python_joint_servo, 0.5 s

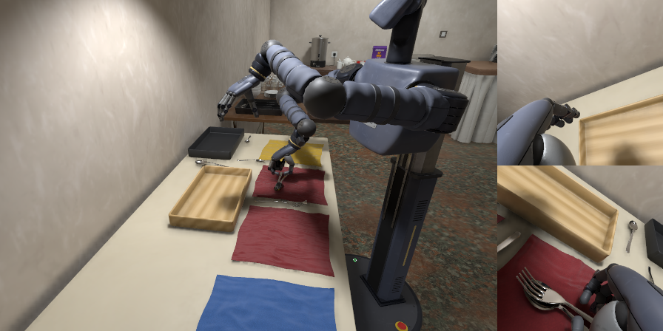R joints 60 51 -100 138 21 -92 118, 360 -163 835, -5 14 -99, 92 -38 -10, 8, tips 18 31 107, 18 64 108, 7 44 74, -10 40 66, -21 39 60. L joints 98 6 -78 89 61 -97 78, 547 -72 1130, 0 0 -100, -100 0 0, 96, tips 15 12 123, 21 -106 124, 4 -106 125, -13 -107 122, -28 -104 102. Torso joints 701. Base. Camera 685 865 1409, -16 -88 -44, -98 18 -1
right.servo_j([1.045, 0.894, -1.752, 2.416, 0.370, -1.599, 2.060])
right.gripper.move(0.008)
right.move_thumb(0.018, 0.031, 0.107)
right.move_index(0.018, 0.064, 0.108)
right.move_middle(0.007, 0.044, 0.074)
right.move_ring(-0.010, 0.040, 0.066)
right.move_little(-0.021, 0.039, 0.060)
left.servo_j([1.715, 0.111, -1.359, 1.560, 1.067, -1.699, 1.363])
left.gripper.move(0.096)
left.move_thumb(0.015, 0.012, 0.123)
left.move_index(0.021, -0.106, 0.124)
left.move_middle(0.004, -0.106, 0.125)
left.move_ring(-0.013, -0.107, 0.122)
left.move_little(-0.028, -0.104, 0.102)
torso.move(0.701)
base.move(0.000, 0.000, 0.000)

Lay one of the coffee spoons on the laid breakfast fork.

right.servo_j([1.071, 0.905, -1.716, 2.422, 0.457, -1.592, 2.034])
right.gripper.move(0.009)
right.move_middle(0.007, 0.044, 0.073)
